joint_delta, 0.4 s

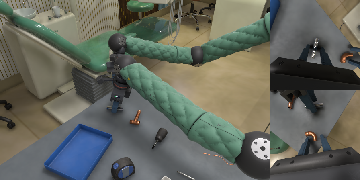R joints 38 36 -17 86 75 -98 122, 865 -360 21, 10 57 -82, 98 -18 0, 36. L joints 72 1 -74 68 56 -85 -139, 907 -233 20, 24 -9 -97, -36 -93 0, 36. Torso joints 614. Camera 968 491 663, -16 -77 -61, -98 22 -2

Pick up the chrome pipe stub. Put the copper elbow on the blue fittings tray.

R498498499499498503498500 L498499499497498503499500
